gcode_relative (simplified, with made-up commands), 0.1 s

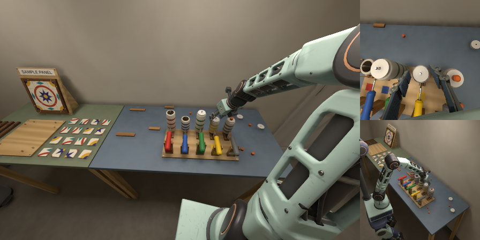R 547 44 175, 38 21 -90, 50 -87 1, 58. Base. Camera -1 152 675, 68 14 -72, 21 -98 0

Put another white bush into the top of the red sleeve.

G91 G1 X0.6 Y-0.3 Z0.5 A0.0 B0.0 C0.0 S63.7
